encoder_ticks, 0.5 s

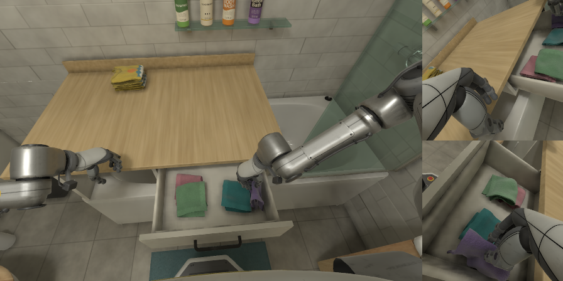R joints 74 55 -123 124 40 -34 29, 425 -196 825, -7 -38 -92, 17 91 -39, 6, tips 17 39 134, 25 61 135, 7 62 135, -11 57 132. L joints 46 87 -91 131 20 -28 59, 464 317 923, -4 3 -100, -82 57 5, 39, tips 14 -23 135, 25 -79 135, 7 -79 135, -12 -79 131. Torso joints 814. Base. Head -5 52. Camera 127 -6 1511, 61 -5 -79, -8 -100 0
2895,2671,644,3455,2501,1660,2374,6,17,39,134,25,61,135,7,62,135,-11,57,132,2576,3041,1009,3534,2280,1728,2718,39,14,-23,135,25,-79,135,7,-79,135,-12,-79,131,814,0,0,2048,1993,2640

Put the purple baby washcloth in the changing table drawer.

2900,2594,660,3422,2523,1634,2411,0,18,53,129,24,54,133,6,58,133,-11,57,132,2574,3040,1010,3533,2278,1728,2719,39,14,-24,135,25,-78,135,7,-78,135,-12,-79,131,815,0,0,2048,1993,2640
